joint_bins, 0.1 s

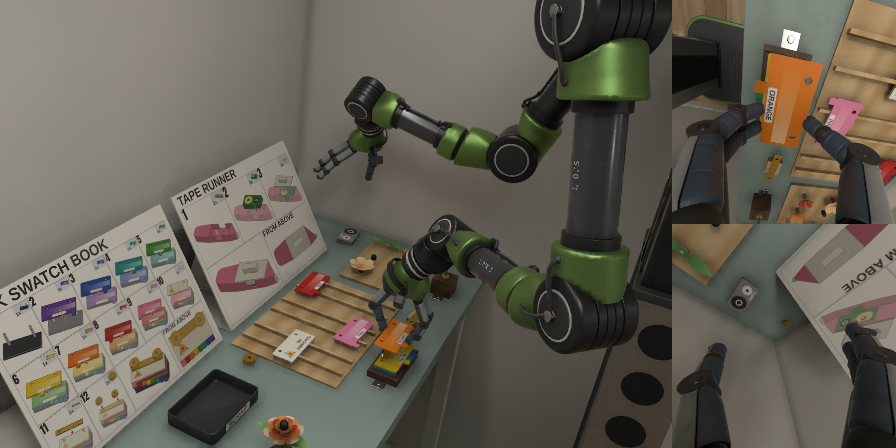R joints -2 15 88 -35 -103 -53, 617 -268 1032, 43 -4 -90, 53 82 22, 126, tips 0 -75 146, 12 74 147, -12 74 147. L joints -44 -24 107 -36 -59 -117, 315 75 899, 2 -1 -100, 99 11 2, 42, tips 0 29 145, 12 -29 146, -12 -31 147. Torso joints 816. Base. Camera -7 1119 1675, 37 -81 -46, -88 -46 9

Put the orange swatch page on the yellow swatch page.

128 128 128 128 128 128 255 128 128 128 128 128 128 128 128 128 128 128 125 127 130 130 54 128 128 128 128 128 128 128 128 128 128 128 128 128
